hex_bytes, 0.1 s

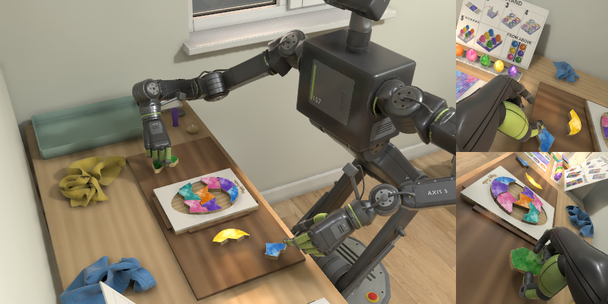R -192 899 1209, 0 100 0, 34 0 -94, 22, tips 17 20 107, 17 71 108, 6 43 65, -10 41 59, -21 41 53. L 156 821 822, -66 61 43, 54 -1 84, 20, tips 15 -22 124, 15 -72 125, 6 -43 74, -10 -40 66, -22 -39 59. Base. Camera 953, 0 58 81, 100 0 0

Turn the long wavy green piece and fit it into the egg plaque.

84D8677D6803802901EC5800800800800800800800800800800800800800800800800800800800800800C9C800800800800800800800800800800800800800800800800800800
